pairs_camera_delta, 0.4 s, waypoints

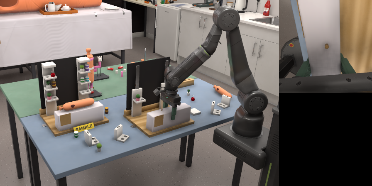R 156 115 1686, -3 92 39, -54 -35 77, 58. Base. Camera 1607, 3 -92 -40

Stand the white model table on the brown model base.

position x=+0 y=+0 z=-1 rotation rx=+0.0 ry=+0.0 rz=-0.1 grip=+13 | base forward=+0 left=+0 turn_left=+0.0
